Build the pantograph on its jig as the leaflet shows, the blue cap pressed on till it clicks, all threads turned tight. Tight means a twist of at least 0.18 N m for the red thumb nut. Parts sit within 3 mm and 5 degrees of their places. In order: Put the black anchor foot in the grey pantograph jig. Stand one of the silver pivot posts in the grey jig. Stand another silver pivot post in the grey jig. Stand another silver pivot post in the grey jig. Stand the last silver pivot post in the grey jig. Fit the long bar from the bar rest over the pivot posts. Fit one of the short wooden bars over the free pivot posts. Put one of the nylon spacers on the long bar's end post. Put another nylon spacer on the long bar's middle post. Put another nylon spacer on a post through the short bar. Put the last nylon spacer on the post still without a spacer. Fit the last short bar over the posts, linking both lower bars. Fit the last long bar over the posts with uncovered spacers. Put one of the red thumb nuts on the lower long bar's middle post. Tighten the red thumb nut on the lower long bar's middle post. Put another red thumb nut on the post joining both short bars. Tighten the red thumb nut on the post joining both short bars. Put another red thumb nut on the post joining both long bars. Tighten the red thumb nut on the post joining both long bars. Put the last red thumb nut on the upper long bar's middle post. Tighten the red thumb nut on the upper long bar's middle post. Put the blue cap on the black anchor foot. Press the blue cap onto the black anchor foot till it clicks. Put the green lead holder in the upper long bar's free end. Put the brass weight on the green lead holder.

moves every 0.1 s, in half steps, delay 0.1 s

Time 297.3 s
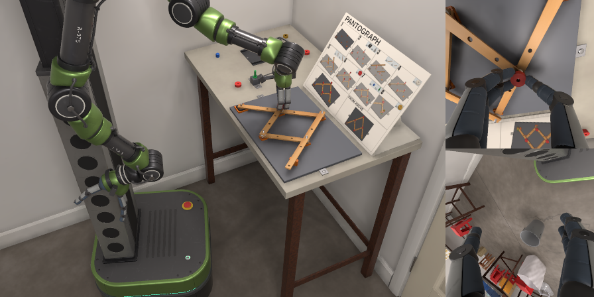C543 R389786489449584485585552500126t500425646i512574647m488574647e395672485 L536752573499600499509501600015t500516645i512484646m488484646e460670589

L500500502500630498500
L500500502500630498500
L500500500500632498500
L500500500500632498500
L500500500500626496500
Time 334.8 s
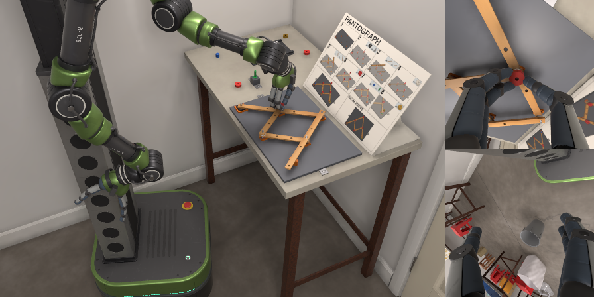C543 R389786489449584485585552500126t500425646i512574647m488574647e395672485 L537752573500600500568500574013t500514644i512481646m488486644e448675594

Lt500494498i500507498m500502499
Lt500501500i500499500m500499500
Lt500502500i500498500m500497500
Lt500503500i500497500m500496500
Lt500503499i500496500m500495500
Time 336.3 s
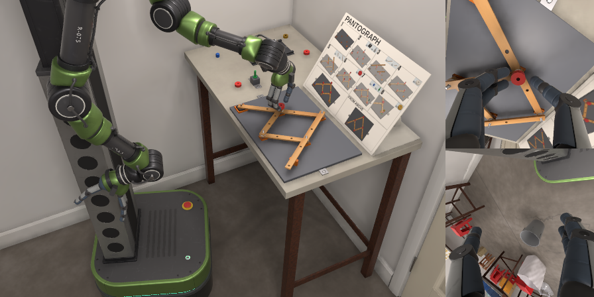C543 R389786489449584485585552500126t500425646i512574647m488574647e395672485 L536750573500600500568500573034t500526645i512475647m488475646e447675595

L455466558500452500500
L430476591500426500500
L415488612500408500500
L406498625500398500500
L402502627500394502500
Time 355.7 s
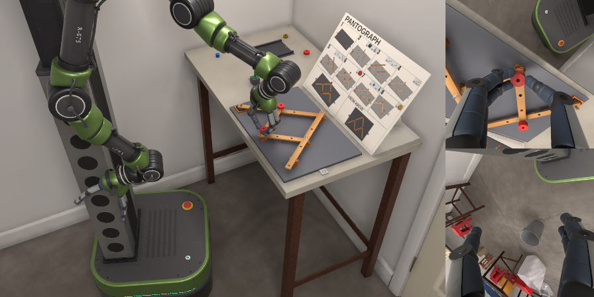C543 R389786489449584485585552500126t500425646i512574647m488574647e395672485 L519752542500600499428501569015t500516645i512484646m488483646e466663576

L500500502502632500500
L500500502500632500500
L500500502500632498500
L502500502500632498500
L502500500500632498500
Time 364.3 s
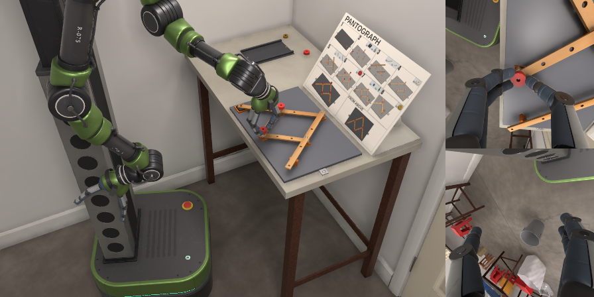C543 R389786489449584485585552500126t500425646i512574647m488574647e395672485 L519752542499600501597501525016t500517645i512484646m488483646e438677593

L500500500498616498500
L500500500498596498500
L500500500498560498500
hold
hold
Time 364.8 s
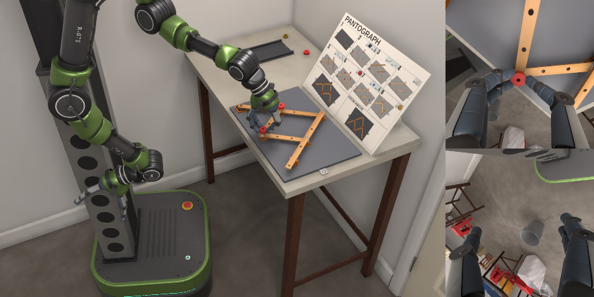C543 R389786489449584485585552500126t500425646i512574647m488574647e395672485 L519752541500600501589501455016t500517645i512484646m488483646e435678597

hold
hold
Lt500494498i500505498m500505498
L498498500500496500500t500499500i500501500m500501500
L500498500500484500500t500501500i500499500m500499500
L500498502500464500500t500502500i500497500m500497500
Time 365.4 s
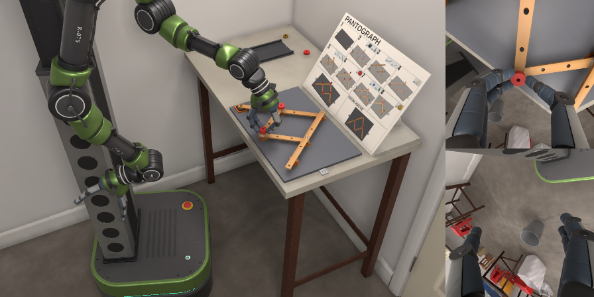C543 R389786489449584485585552500126t500425646i512574647m488574647e395672485 L519752541500600500589501455017t500518645i512484646m488482646e435678597

L498498502500436500500t500503500i500496500m500496500
L498498502500410498500t500504500i500496500m500496500
L500498502500392498500m500498500
L502498502500380498500
L500498502500374498500t500501500i500498500
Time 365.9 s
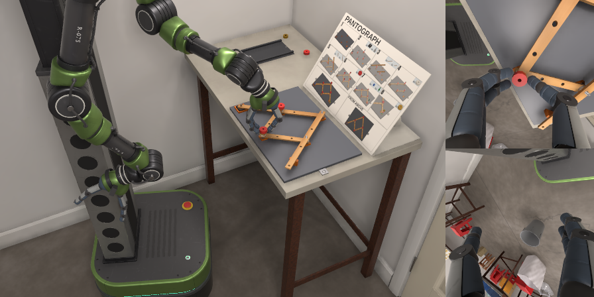C543 R389786489449585485585552500126t500425646i512574647m488574647e395672485 L519752542499600500599501512026t500522645i512479646m488478646e438677592

L500498500500372498500t500501500m500499500
L500498500502372500500t500501500
L498498502502372500500t500501500
L498498502500372500500t500501500
L496498502500372500500
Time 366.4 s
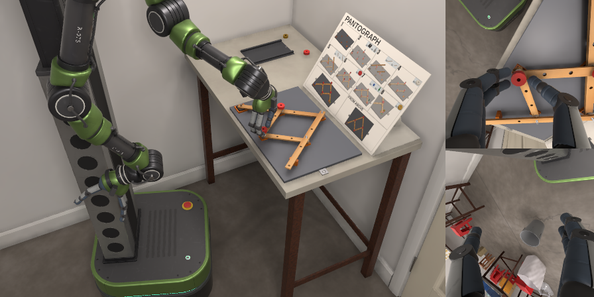C543 R389786489449584485585552500126t500425646i512574647m488574647e395672485 L519752542500600500544500590029t500523645i512478646m488477646e451671580

L496498502500372502500
L496498502500372502500
L496498500500372502500
L498498502500372500500
L498498502500372500500
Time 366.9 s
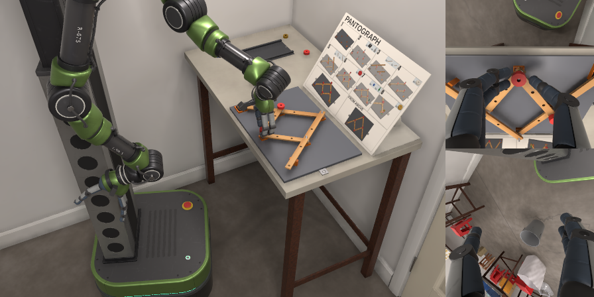C543 R389786489449584485585552500126t500425646i512574647m488574647e395672485 L518752542500600500458500591029t500524645i512477646m488477646e462664575

L498498502500374500500
L496498500500374502500
L498498500498372500500
L498498500498372500500
L498498500498372500500
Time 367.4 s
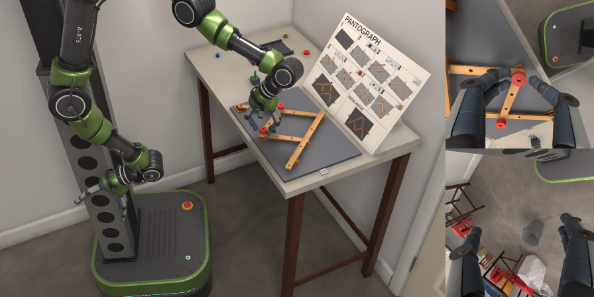C543 R389786489449584485585552500126t500425646i512574647m488574647e395672485 L519752541501600501400501505029t500524645i512477646m488477646e466665582

L498498500498372500500
L496498500498372500500
L496498500500372500500
L498498500500372500500
L500500500498372500500
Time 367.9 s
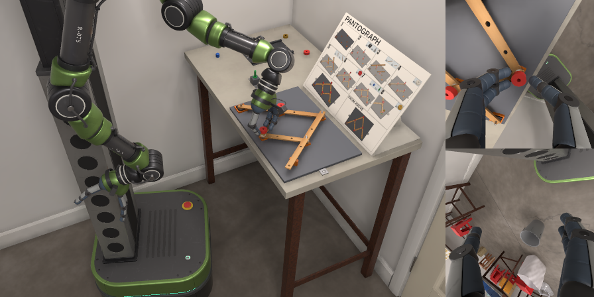C543 R389786489449584485585552500126t500425646i512574647m488574647e395672485 L519752541500600501433501425029t500524645i512477646m488477646e456672590

L500500502498374498500
L498500502498374498500
L498498502500374498500t500499500i500501500m500501500
L500498500500378498500t500495500i500504500m500504500
L500498500500388498500
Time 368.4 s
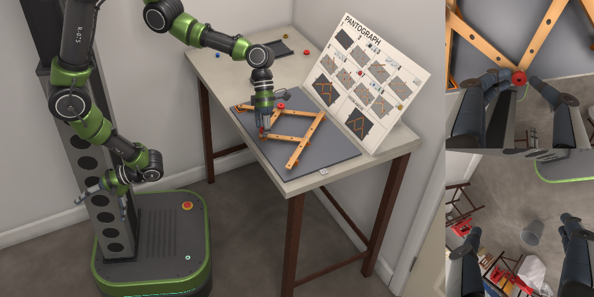C543 R389786489449584485585552500126t500425646i512574647m488574647e395672485 L519752541499600501535501406029t500524645i512478646m488477646e438678597

L502498498498404498500t500495500i500504500m500504500
L500498498498438498500t500495500i500504500m500504500
Lt500495500i500504500m500504500
L498502500t500499500i500499500m500504500
L498504502500508500500t500498499i500501499m500501499
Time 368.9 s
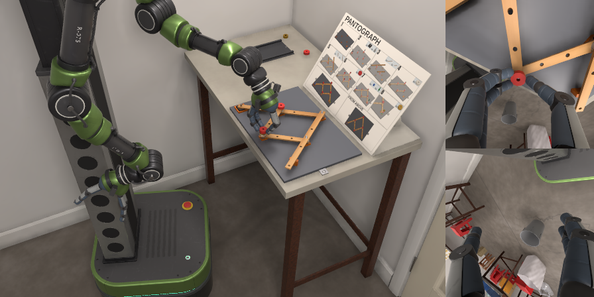C543 R389786489449584485585552500126t500425646i512574647m488574647e395672485 L519751541500600500577500437018t500518646i512482647m488482647e435678598

L496504502502542500500t500494497i500505498m500504498
L496502502502576500500t500490496i500508498m500506498
L498502500500604500500t500492497i500507498m500504499
L498500498498620500500t500492497i500507498m500505498
L498500498498628500500t500491497i500507498m500506498
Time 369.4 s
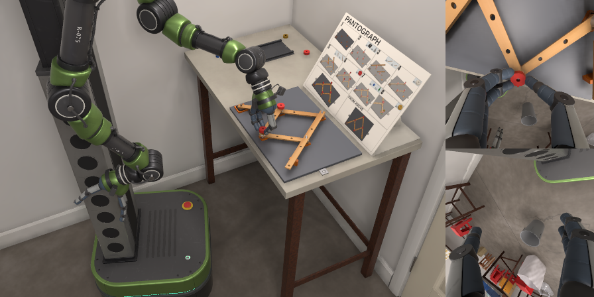C543 R389786489449585485585552500126t500425646i512574647m488574647e395672485 L519752541500600501549501413016t500516645i512483646m488484646e437678598

L498500500498632500500i500508498
L498500500498632502500
L498500500500632502500
L498498502500632502500
L498498502500632502500
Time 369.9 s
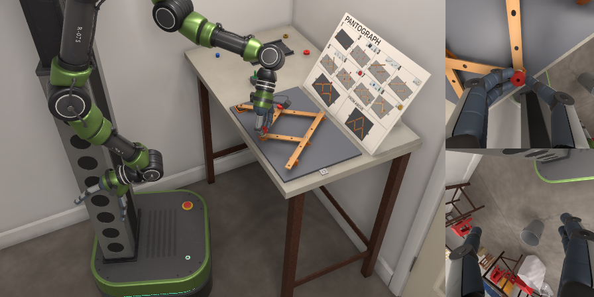C543 R389786489449584485585552500126t500425646i512574647m488574647e395672485 L519752541501600501444501417015t500516644i512483646m488484646e455672590

L496500502500630502500
L496500502500630502500
L498498502500630502500
L498498502500632502500
L498498502500632500500
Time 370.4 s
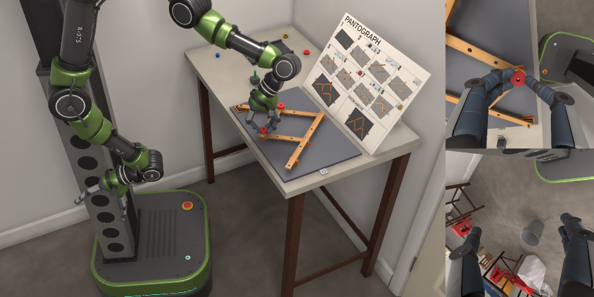C543 R389786489449584485585552500126t500425646i512574647m488574647e395672485 L518752542500600500400500503015t500516645i512483646m488484646e467664580

L498498502500632500500
L498500502502630500500
L500500502502630500500
L500498502502632500500
L500498502500632500500
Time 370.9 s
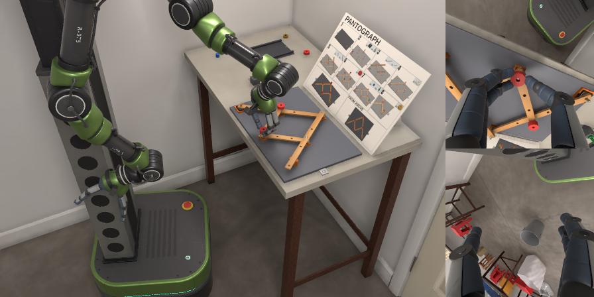C543 R389786489449584485585552500126t500425646i512574647m488574647e395672485 L519752542500600500450500587015t500516645i512483646m488484646e462664575

L500500502500632500500
L500500502500632500500
L500498502500632498500
L498498500500632498500
L500498500500632498500
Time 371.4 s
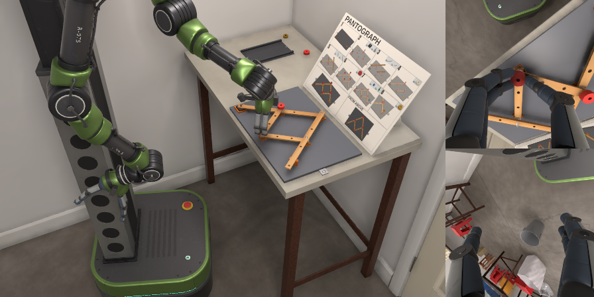C543 R389786489449584485585552500126t500425646i512574647m488574647e395672485 L519752542499600500548501588015t500516645i512483646m488484646e448673583

L500500500500632498500
L500500500498630498500
L498498498498630498500
L498498498498624498500
L498498498498616498500
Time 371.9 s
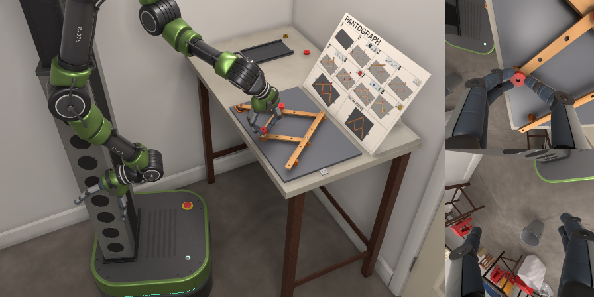C543 R389786489449584485585552500126t500425646i512574647m488574647e395672485 L519752542499600501599501516015t500516645i512483646m488484646e438677592

L498498500498598500500
L498498500496562500500
hold
L498498500496508500500
hold
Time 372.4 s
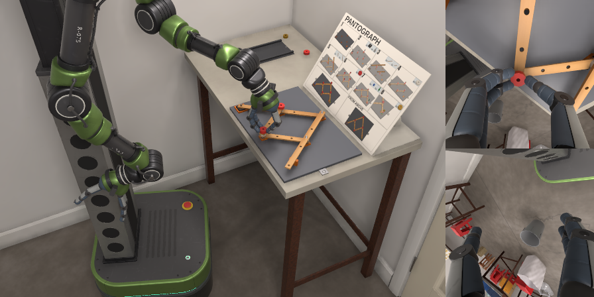C543 R389786489449584485585552500126t500425646i512574647m488574647e395672485 L519752541500600501589501454015t500516645i512483646m488484646e434678597

hold
hold
Lt500494498i500505498m500504499
L498500500500496500500t500499500i500501500m500501500
L498498500500482500500t500501500i500499500m500499500
L498498502500464500500t500502500i500498500m500498500
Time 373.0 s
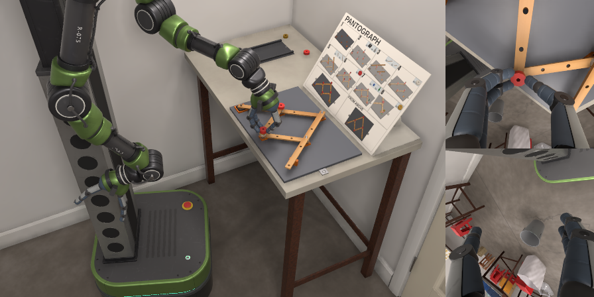C543 R389786489449584485585552500126t500425646i512574647m488574647e395672485 L519752541500600500589500455017t500517645i512483647m488483646e434678597

L498498502500434500500t500503500i500496500m500496500
L498500502500408500500t500504500i500496500m500496500
L500498502502386498500i500496500m500497500
L500498502502374498500t500502499i500498500
L500498502500368498500
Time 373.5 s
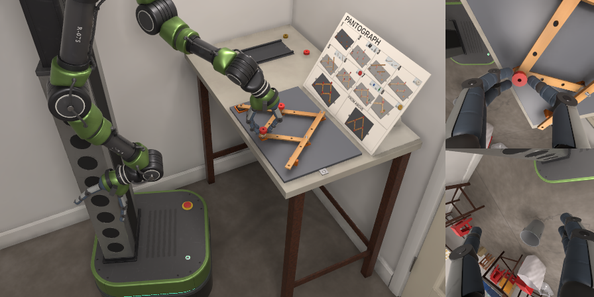C543 R389786489449584485585552500126t500425646i512574647m488574647e395672485 L519752542499600500599501514026t500522645i512478647m488479646e438677592

L500498502500366498500t500501500i500499500m500499500
L500498502500366498500t500501501
L498498502502366500500t500501501m500498501
L498498500500366502500
L498498500500366502500
